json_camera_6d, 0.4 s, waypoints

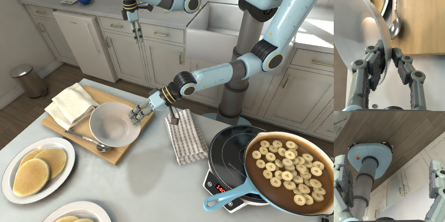R -160 -393 1010, 7 65 76, -31 -70 64, 104. L -123 30 707, -81 54 23, 34 11 94, 8. Camera 680, -7 -65 -75
{"right": {"position": [-0.160, -0.393, 1.010], "rotation": [-0.947, 0.283, -0.152, -0.313, -0.704, 0.637], "gripper": 0.104}, "left": {"position": [-0.123, 0.030, 0.707], "rotation": [-0.477, -0.835, 0.273, 0.336, 0.113, 0.935], "gripper": 0.008}}

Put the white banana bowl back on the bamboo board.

{"right": {"position": [-0.159, -0.393, 1.010], "rotation": [-0.947, 0.283, -0.152, -0.313, -0.704, 0.638], "gripper": 0.104}, "left": {"position": [-0.157, -0.001, 0.759], "rotation": [-0.199, -0.814, 0.546, 0.664, 0.298, 0.686], "gripper": 0.000}}
